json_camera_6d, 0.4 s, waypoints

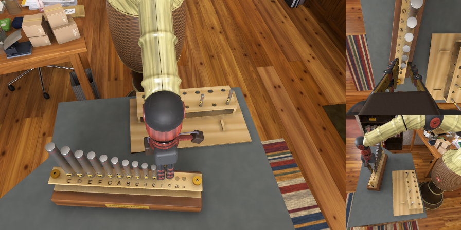R -25 154 709, -2 58 81, -16 -80 57, 27. Camera 860, 2 -59 -81
{"arm": {"position": [-0.025, 0.154, 0.709], "rotation": [-0.987, 0.117, -0.114, -0.161, -0.804, 0.572], "gripper": 0.027}}

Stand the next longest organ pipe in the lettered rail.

{"arm": {"position": [-0.007, 0.104, 0.678], "rotation": [-0.991, 0.097, -0.097, -0.135, -0.806, 0.576], "gripper": 0.027}}
